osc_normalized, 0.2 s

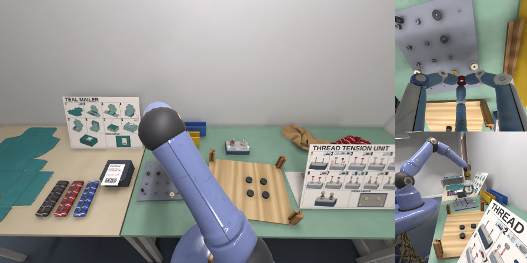R 554 81 100, 0 -1 -100, 52 -85 0, 15, tips 0 -16 133, 14 9 133, -13 7 133. Base. Camera 18 126 789, 69 -22 -69, -31 -95 0

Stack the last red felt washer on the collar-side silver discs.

[0.052, -0.282, 0.054, 0.000, 0.000, 0.000, 0.99, 0.000, 0.000, 0.000, 0.000, 0.000, 0.000, 0.000, 0.000, 0.000, 0.000, 0.000, 0.000]
